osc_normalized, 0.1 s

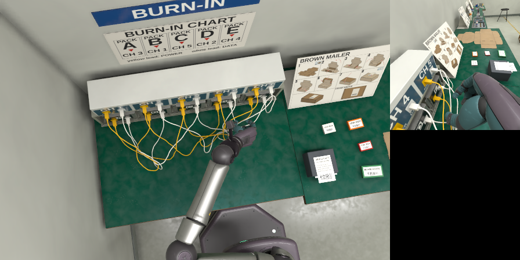R 610 14 267, 64 0 -77, -9 -99 -7, 16, tips 15 25 125, 15 70 126, 7 42 72, -10 40 66, -22 39 59. Base. Camera 363 250 1581, 18 -3 -98, -16 -99 0

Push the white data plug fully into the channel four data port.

[-0.116, 0.000, 0.043, 0.000, 0.000, 0.000, 0.66, 0.000, 0.000, 0.000, 0.000, 0.000, 0.000, -0.003, 0.006, 0.005, 0.000, 0.000, 0.000, 0.000, 0.000, 0.000, 0.000, 0.000, 0.000]
